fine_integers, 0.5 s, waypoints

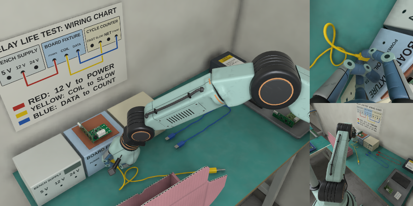R 549 456 845, 36 16 -92, 93 -6 35, 20, tips 0 28 100, 11 2 143, -14 2 143. Base. Camera -18 764 1681, 57 -48 -67, -64 -77 0
54896,45565,84456,21169,20546,5678,1959,0,2814,10035,1125,233,14258,-1362,186,14330,0,0,0

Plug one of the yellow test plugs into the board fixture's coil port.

55717,45697,84537,20582,19803,6719,1629,0,2814,10033,-1172,151,12936,852,72,13126,6,1,-2
